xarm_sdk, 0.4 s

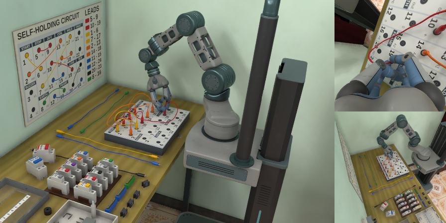R 376 -188 44, -47 20 -86, 79 -34 -51, 0, tips 0 28 121, 10 0 156, 0 41 158, -9 0 156. Base. Camera -162 1314 870, 29 -83 -47, -93 -36 6
arm.set_servo_cartesian([375.8, -188.4, 43.9, -149.5, -0.1, 66.7])
arm.set_gripper_position(0)
arm.move_thumb(0.0, 28.1, 120.9)
arm.move_index(10.3, 0.0, 156.2)
arm.move_middle(0.0, 41.0, 157.7)
arm.move_ring(-9.4, 0.0, 155.7)
base.move(0.0, 0.0, 0.0)

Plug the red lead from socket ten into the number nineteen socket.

arm.set_servo_cartesian([375.1, -188.2, 32.7, -154.9, 0.1, 66.5])
arm.move_thumb(0.0, 28.4, 120.5)
arm.move_index(-4.8, 0.0, 147.3)
arm.move_middle(0.0, 41.9, 157.9)
arm.move_ring(7.5, 0.0, 145.4)
